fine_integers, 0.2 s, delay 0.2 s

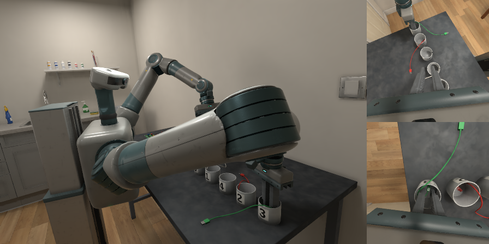R 540 -334 29, 0 0 -100, -2 100 0, 17. L 494 -30 201, -2 -42 -91, -100 5 0, 20. Base. Camera 133 -792 488, 27 94 -23, 95 -29 -8
54045,-33421,2853,-264,31411,-59,1677,49423,-2966,20087,19302,-20222,4245,1977,0,0,0

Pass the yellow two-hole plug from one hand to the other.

54036,-33400,7708,-238,31405,-82,1676,49418,-2979,20087,19300,-20217,4243,1977,5,-11,-3
